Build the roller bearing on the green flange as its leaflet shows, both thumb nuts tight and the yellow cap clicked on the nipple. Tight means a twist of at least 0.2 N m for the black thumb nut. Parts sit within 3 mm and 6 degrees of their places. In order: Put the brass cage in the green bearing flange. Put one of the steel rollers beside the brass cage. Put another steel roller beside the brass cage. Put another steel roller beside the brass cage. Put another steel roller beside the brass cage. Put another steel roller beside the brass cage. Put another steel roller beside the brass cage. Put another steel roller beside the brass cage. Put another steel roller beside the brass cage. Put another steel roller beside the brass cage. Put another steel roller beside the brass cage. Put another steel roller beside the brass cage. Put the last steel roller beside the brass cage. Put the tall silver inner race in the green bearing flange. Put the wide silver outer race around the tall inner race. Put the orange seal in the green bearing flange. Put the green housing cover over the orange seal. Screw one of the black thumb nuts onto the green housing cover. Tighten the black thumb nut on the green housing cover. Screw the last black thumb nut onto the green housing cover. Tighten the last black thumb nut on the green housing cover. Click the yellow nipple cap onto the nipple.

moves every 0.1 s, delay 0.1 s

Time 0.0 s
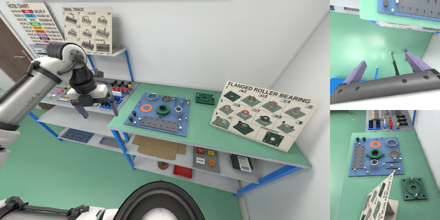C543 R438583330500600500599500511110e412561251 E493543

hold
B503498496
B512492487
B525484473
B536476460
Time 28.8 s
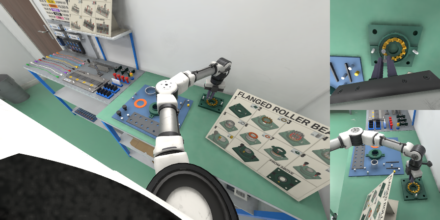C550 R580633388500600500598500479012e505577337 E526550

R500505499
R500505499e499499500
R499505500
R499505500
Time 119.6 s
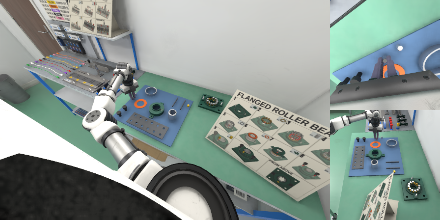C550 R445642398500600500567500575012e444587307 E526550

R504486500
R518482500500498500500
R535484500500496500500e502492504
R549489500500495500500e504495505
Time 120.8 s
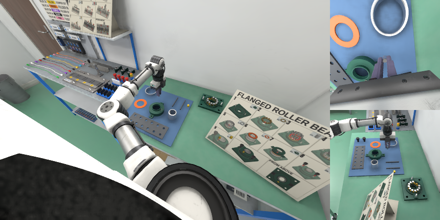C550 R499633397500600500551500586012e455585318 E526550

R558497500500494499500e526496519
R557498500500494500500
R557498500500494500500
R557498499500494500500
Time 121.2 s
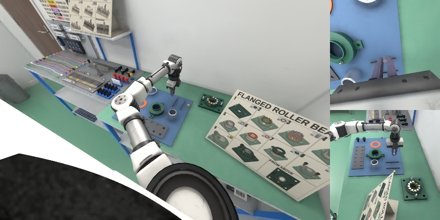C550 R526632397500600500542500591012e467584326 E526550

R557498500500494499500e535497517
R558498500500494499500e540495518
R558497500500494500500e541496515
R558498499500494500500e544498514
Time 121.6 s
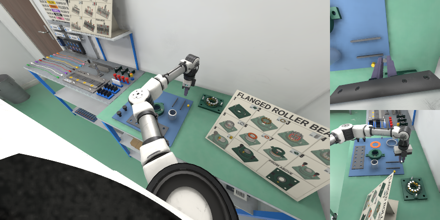C550 R550631397500600500534500594012e483583333 E526550

R558498500501494500500e544497511
R558497500501494500500e547496509
R557498500500494500500e549495506
R556500500500495500500e552495504
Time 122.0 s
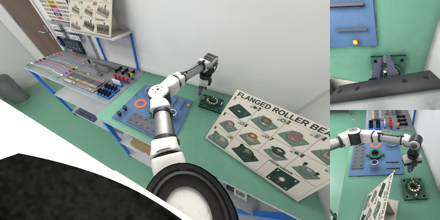C550 R571630397500600500527500596012e503581337 E526550

R552502500500495500500e549496500
R538506499501496500500
R521508500
R508507500501499499500
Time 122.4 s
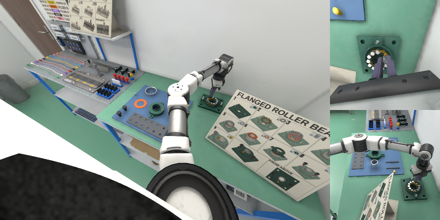C550 R587633396500600500521500598012e519581337 E526550

hold
hold
R500500500
hold
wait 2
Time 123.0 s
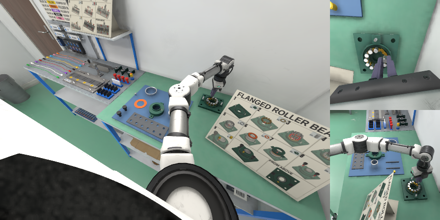C550 R587633396500600501521499598012e519582337 E526550

hold
R500502500
R500504500
R500506500
R501506500
R501506500
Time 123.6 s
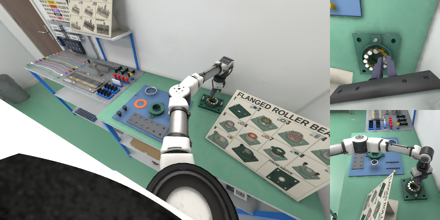C550 R587635396500600500521499598012e519583337 E526550

R500506501
R500506501
R500506500
R500506500
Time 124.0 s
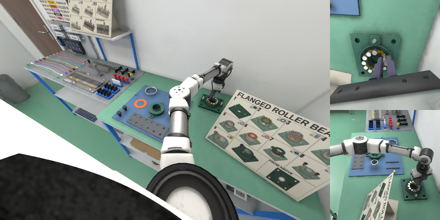C550 R588638397500600501521499598012e519584337 E526550

R500506500
R500505500
R500504500
hold
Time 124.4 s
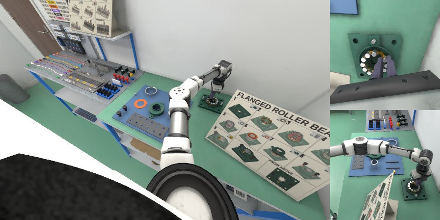C550 R588640397500600501521499598012e519585337 E526550

hold
R500502499499500501514
R500502499499500500506
R500502500500500500500
hold
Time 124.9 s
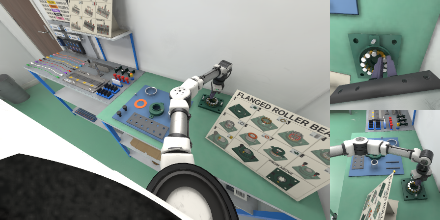C550 R587640397500600500521500598026e519585336 E526550

R500500500
hold
R500498500
R500491500
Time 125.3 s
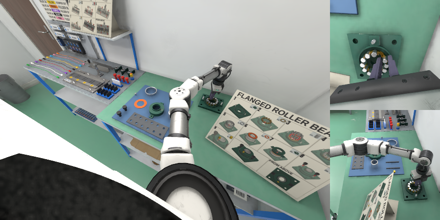C550 R587640397500600500521500598018e519585337 E526550

R497484500500501500500
R486481501500504500500
R472482503500507500500e474491502
R457488504500511500500e460494501
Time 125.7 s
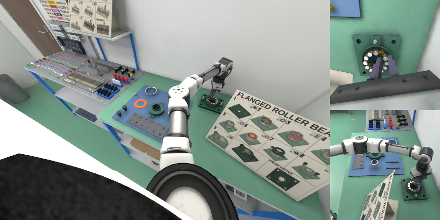C550 R582633397500600500526500597018e514583337 E526550

R447495505500514500508e455498500
R442500505499515500500e452502496
R442500505499515500500e455502494
R442501504500515500500e456503492
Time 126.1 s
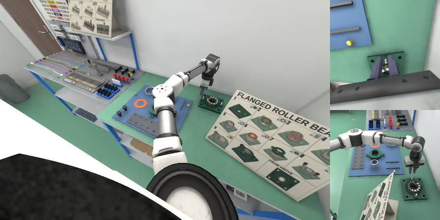C550 R562632399500600500543500590018e495582336 E526550

R443501505500516500500e460501491
R442501505500516500500e461499489
R442500505500515501500
R442500505500515501500
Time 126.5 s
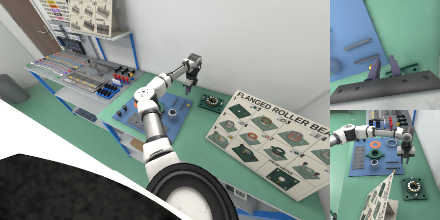C550 R535632401500600501564499577026e478582331 E526550

R443500505499515500500
R443501505499515500500e471498485
R442501505500515500500
R442500505500516501500
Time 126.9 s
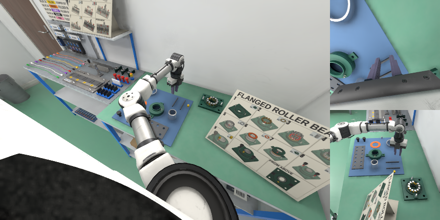C550 R512632403500600500579500561026e466583325 E526550

R442501504500516500500
R443501505500515500500e480498486
R442501505500515500500e483496488
R443500505500516501500e487495491
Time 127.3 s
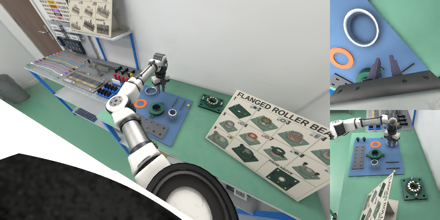C550 R488633406501600500591499542026e458582320 E526550

R443500504500516501500e489497492
R442501505500515501500e492497493
R442500505500515500500e495495495
R444501505500515500500
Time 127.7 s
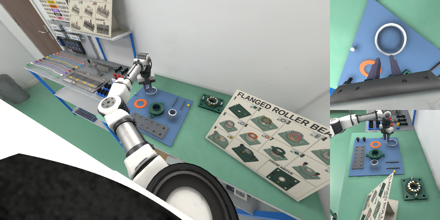C550 R467633408500600500597500524026e454580318 E526550

R449502504500514501500
R463505503500510501500
R477507502501506501500
R490505502501503500500
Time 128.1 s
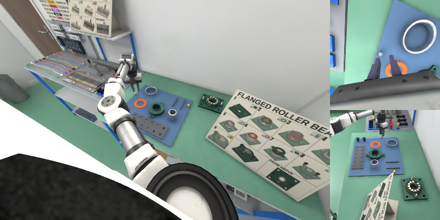C550 R449634409500600500600500507026e456580319 E526550

hold
hold
hold
hold
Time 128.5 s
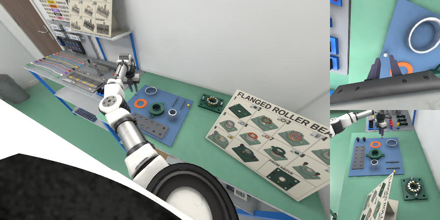C550 R447634409500600500600500505026e456580319 E526550

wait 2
R501507501
R502514503
R502518503
R501516502
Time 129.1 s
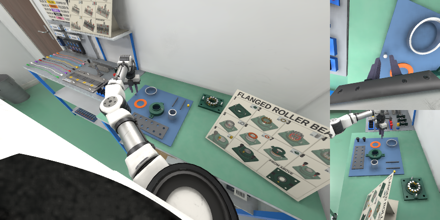C550 R448638410500600500600500505026e457582320 E526550

R500510500
hold
R500500500
hold
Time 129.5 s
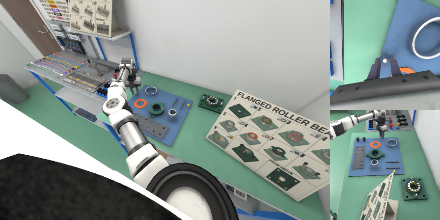C550 R448641410500600500600500505026e457584320 E526550

R500500500500500500483
hold
hold
hold
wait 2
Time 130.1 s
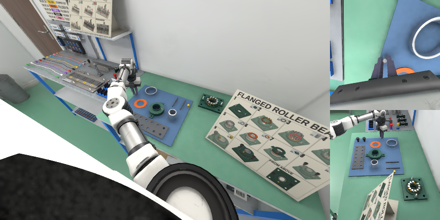C550 R448641410500600500600500505012e457584320 E526550

R500500500500500500496
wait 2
R500493500
R503486500500501500500
R517482498500504500500e494489496
R532483497500507500500
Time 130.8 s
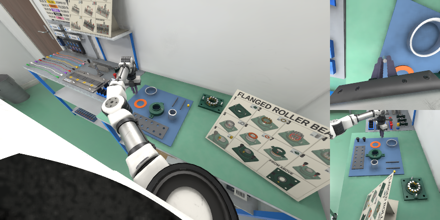C550 R452636410500600501600500502012e456581319 E526550

R545489495499510500500
R552494495499512500500
R556498494500512500500
R556497494500512499500e504502503
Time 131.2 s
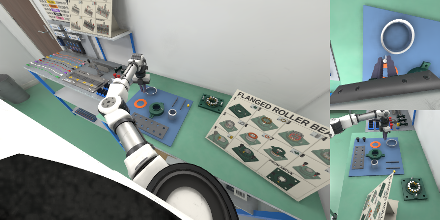C550 R470634408499600500599501488012e455581318 E526550

R556497494500512499500e507500505
R556498494500512500500e511499509
R556499494500513500500e513499510
R556498494499513500500
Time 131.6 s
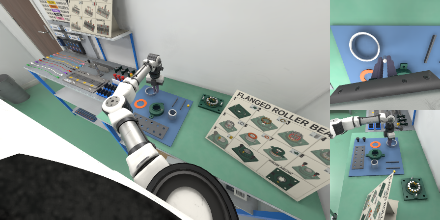C550 R493633405500600500595501470012e459581321 E526550

R555497495500512500500
R556497495500512499500
R555498494500512499500e522497513
R556498494500512500500
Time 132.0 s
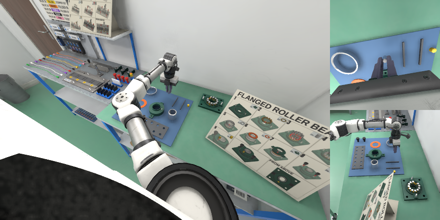C550 R519632402500600500588500452012e467582326 E526550

R556498494500512500500
R556498494500513500500
R555498495500513500500e531497512
R555498495500512500500e533496511
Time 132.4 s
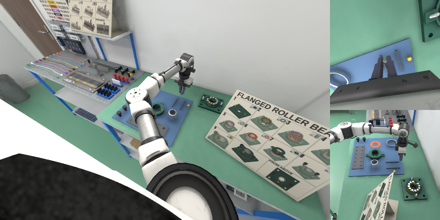C550 R542630400500600500578500437012e480580332 E526550

R555497494500512499500e535496511
R556497494500512499500
R556498494500512500500
R555498494500512500500
